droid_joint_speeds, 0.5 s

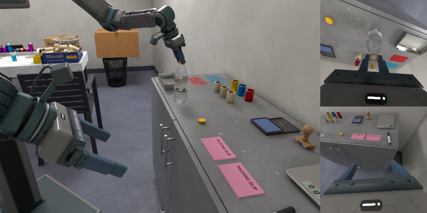R joints 29 -2 76 41 -78 123, 720 -80 204, 38 67 -64, 86 -51 -2, 102. L joints -1 54 103 31 -87 68, 489 597 207, 22 35 -91, -85 53 0, 25. Torso joints 915. Camera 992 -314 454, -51 75 -42, 83 56 -1

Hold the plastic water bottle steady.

[-0.03, -0.04, -0.05, 0.06, 0.12, -0.07, 0.10, 0.29, -0.29, 0.15, -0.16, -0.31, -0.38, 0.81, 0.000]
